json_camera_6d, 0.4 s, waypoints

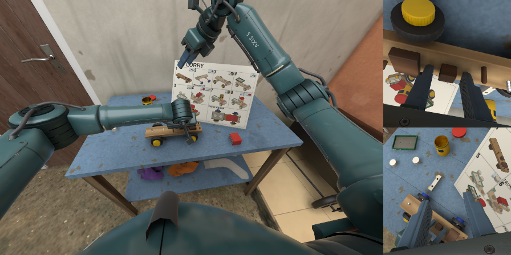R -22 -237 464, -51 30 81, 59 -56 58, 42. L -47 -7 588, -8 20 98, -99 11 -10, 35. Base. Head -9 43. Camera 467, 0 -73 -69
{"right": {"position": [-0.022, -0.237, 0.464], "rotation": [-0.629, -0.770, -0.109, 0.587, -0.562, 0.582], "gripper": 0.042}, "left": {"position": [-0.047, -0.007, 0.588], "rotation": [0.126, 0.975, -0.185, -0.989, 0.109, -0.101], "gripper": 0.035}, "base": [0.000, 0.000, 0.000], "head": [-0.157, 0.756]}

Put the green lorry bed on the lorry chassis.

{"right": {"position": [-0.022, -0.237, 0.464], "rotation": [-0.629, -0.770, -0.109, 0.587, -0.562, 0.582], "gripper": 0.042}, "left": {"position": [-0.051, -0.017, 0.543], "rotation": [0.162, 0.968, -0.192, -0.984, 0.143, -0.109], "gripper": 0.075}, "base": [0.000, 0.000, 0.000], "head": [-0.157, 0.756]}
